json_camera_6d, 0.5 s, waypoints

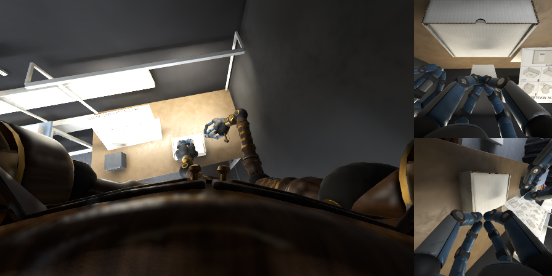R 3 -28 1064, -69 38 61, -62 -74 -25, 12, tips 0 -16 179, 16 0 179, 0 16 179, -15 0 178. L -136 33 995, -14 -47 87, -61 73 30, 1, tips 0 9 180, 10 -1 180, -1 -12 179, -13 0 178. Base. Head 2 69. Camera 1131, 0 -36 -93
{"right": {"position": [0.003, -0.028, 1.064], "rotation": [-0.362, 0.555, -0.749, -0.624, -0.741, -0.248], "gripper": 0.012, "thumb": [0.000, -0.016, 0.179], "index": [0.016, 0.000, 0.179], "middle": [0.000, 0.016, 0.179], "ring": [-0.015, 0.000, 0.178]}, "left": {"position": [-0.136, 0.033, 0.995], "rotation": [0.778, 0.493, 0.390, -0.612, 0.733, 0.296], "gripper": 0.001, "thumb": [0.000, 0.009, 0.180], "index": [0.010, -0.001, 0.180], "middle": [-0.001, -0.012, 0.179], "ring": [-0.013, 0.000, 0.178]}, "base": [0.000, 0.000, 0.000], "head": [0.028, 1.199]}

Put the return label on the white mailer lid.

{"right": {"position": [0.003, -0.028, 1.064], "rotation": [-0.362, 0.555, -0.749, -0.624, -0.741, -0.248], "gripper": 0.012, "thumb": [0.000, -0.016, 0.179], "index": [0.016, 0.000, 0.179], "middle": [0.000, 0.016, 0.178], "ring": [-0.015, 0.000, 0.179]}, "left": {"position": [-0.110, 0.027, 0.998], "rotation": [0.779, 0.492, 0.389, -0.612, 0.733, 0.298], "gripper": 0.000, "thumb": [0.000, 0.000, 0.175], "index": [-0.001, 0.000, 0.173], "middle": [0.000, 0.000, 0.172], "ring": [-0.008, 0.002, 0.175]}, "base": [0.000, 0.000, 0.000], "head": [0.026, 1.198]}
